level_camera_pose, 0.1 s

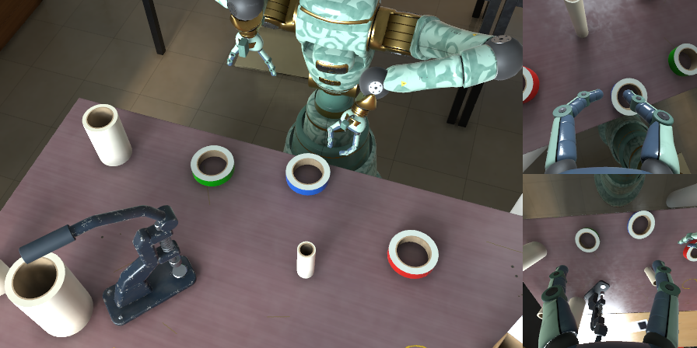R -63 875 843, 0 100 0, 94 0 -34, 83, tips 0 -50 96, 0 49 97. L 120 1032 737, -43 82 -38, -74 -8 66, 20, tips 0 19 96, 0 -12 94. Camera 2025, -4 84 55, 100 5 0
R484719461500600500594500466083t500500500i500500500 L530758434457582462426492566020t500500500i500500500

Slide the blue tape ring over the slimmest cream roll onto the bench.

L527768436447573457432493573037t500506500i500488503
